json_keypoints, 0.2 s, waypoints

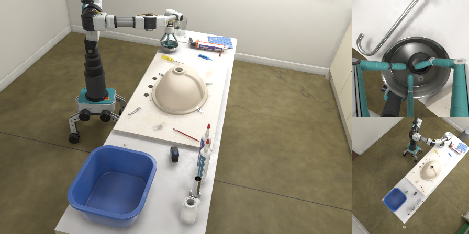R 602 141 -4, 0 0 -100, 1 -100 0, 24, tips 0 -18 167, 16 9 168, -16 9 167. Base. Camera 467 -2176 1228, 8 76 -65, 100 -5 7
{"arm": {"points": [602.1, 140.4, 115.8, 602.1, 162.5, -4.2, 602.5, 118.7, -4.2], "thumb": [0.0, -18.4, 167.3], "index": [16.1, 9.2, 167.6], "middle": [-15.6, 9.1, 167.0]}, "base": [0.0, 0.0, 0.000]}

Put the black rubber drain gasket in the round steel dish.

{"arm": {"points": [600.4, 139.2, 156.7, 601.4, 163.1, 37.0, 601.9, 117.3, 36.6], "thumb": [0.0, -20.0, 167.3], "index": [17.7, 10.2, 167.5], "middle": [-16.3, 9.6, 167.2]}, "base": [0.0, 0.6, 0.000]}
